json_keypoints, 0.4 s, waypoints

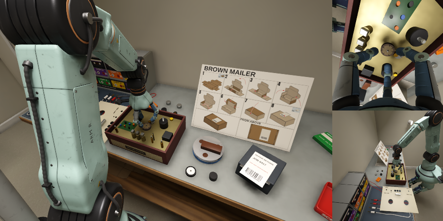R 364 72 934, -1 0 -100, 100 -9 -1, 46, tips 0 -32 147, 26 15 146, -26 15 146. Base. Camera -108 -242 1454, 69 31 -65, 33 -94 -8
{"arm": {"points": [364.5, 72.4, 1054.3, 330.8, 75.1, 934.5, 396.7, 69.1, 934.1], "thumb": [0.0, -32.4, 146.6], "index": [26.5, 14.9, 146.4], "middle": [-26.4, 15.0, 146.2]}, "base": [0.0, 0.0, 0.000]}

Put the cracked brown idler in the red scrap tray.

{"arm": {"points": [363.4, 71.6, 1018.4, 327.4, 74.6, 898.5, 398.4, 68.2, 898.2], "thumb": [0.0, -33.4, 147.0], "index": [29.4, 16.5, 147.0], "middle": [-29.3, 16.5, 146.7]}, "base": [-0.1, 0.1, 0.000]}
